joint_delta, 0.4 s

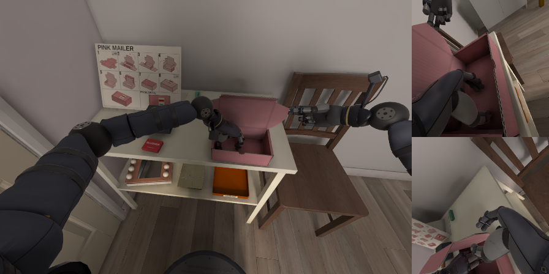R joints 41 58 -30 93 100 -54 79, 607 -251 929, 13 98 -16, 77 -20 -60, 37, tips 15 22 124, 23 74 125, 6 74 125, -9 40 65, -21 39 58. L joints 72 22 -80 85 82 -56 -15, 544 -42 777, 0 0 -100, -27 96 0, 50, tips 15 -14 124, 24 -79 125, 6 -80 125, -10 -41 66, -21 -39 59. Torso joints 562. Base. Head 6 47. Camera 126 8 1273, 68 7 -73, 10 -99 0

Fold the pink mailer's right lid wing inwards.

R438447570437538548095505t499496500i501502500m500502500r499500502l500500501 L494495492487501496493503t500501500i499500501m501496502r500500500l500500500 B500500500 E500500
